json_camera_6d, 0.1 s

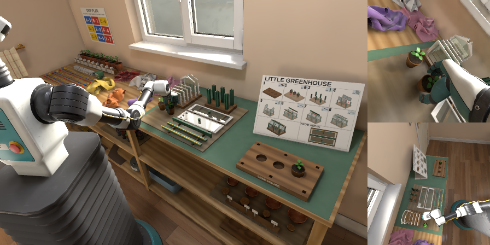R -86 -93 1434, 13 81 58, 21 -59 78, 66, tips 15 6 125, 21 87 126, 4 87 126, -12 87 122, -28 90 109. Base. Camera 1555, -13 -81 -58
{"arm": {"position": [-0.086, -0.093, 1.434], "rotation": [-0.968, -0.025, 0.248, 0.215, -0.590, 0.778], "gripper": 0.066, "thumb": [0.015, 0.006, 0.125], "index": [0.021, 0.087, 0.126], "middle": [0.004, 0.087, 0.126], "ring": [-0.012, 0.087, 0.122], "little": [-0.028, 0.090, 0.109]}, "base": [0.000, 0.000, 0.000]}

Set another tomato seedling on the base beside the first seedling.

{"arm": {"position": [-0.086, -0.094, 1.434], "rotation": [-0.968, -0.025, 0.248, 0.215, -0.590, 0.778], "gripper": 0.056, "thumb": [0.015, 0.011, 0.125], "index": [0.021, 0.082, 0.126], "middle": [0.004, 0.082, 0.126], "ring": [-0.012, 0.082, 0.122], "little": [-0.027, 0.086, 0.109]}, "base": [0.000, 0.000, 0.001]}
